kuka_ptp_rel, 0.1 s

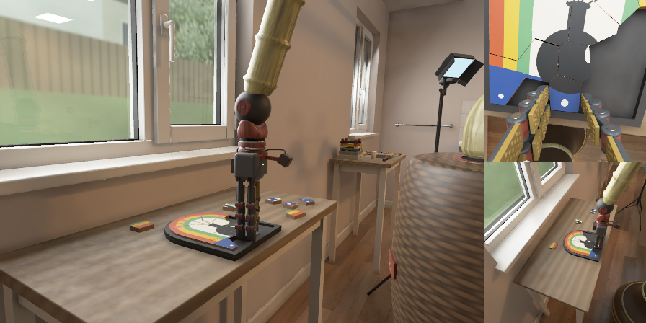R joints 16 22 42 97 0 19 -11, 491 -135 37, 0 0 -100, -8 -100 0, 43. Torso joints 314. Camera 296 576 289, 29 -95 -13, -96 -30 2

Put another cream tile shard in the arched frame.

GRIP(54.2)
